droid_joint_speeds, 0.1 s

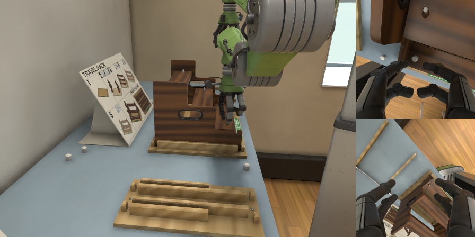R joints 30 3 89 24 112 157 -86, 487 -432 295, 0 0 -100, -98 21 0, 82, tips 18 -49 146, 18 49 147, -18 49 147, -18 -49 147. L joints -53 -39 82 55 128 139 -44, 257 -50 106, -13 12 -98, 71 -69 -17, 27, tips 18 21 137, 18 -22 146, -18 -11 109, -18 11 108. Torso joints 746. Base. Camera -117 735 458, 56 -74 -38, -79 -61 0

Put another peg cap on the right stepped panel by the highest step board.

[0.00, 0.07, 0.04, -0.10, -0.04, 0.04, -0.04, 0.35, 0.000, 0.000, 0.000, 0.000, 0.000, 0.000, 0.000, 0.000, 0.000, 0.000, 0.000, 0.000, -0.18, -1.02, 0.15, 1.03, -0.05, 0.13, 0.19, 0.79, 0.000, 0.000, 0.000, 0.000, 0.000, 0.000, 0.000, 0.000, 0.000, 0.000, 0.000, 0.000, -0.024, 0.000, 0.000, 0.00]
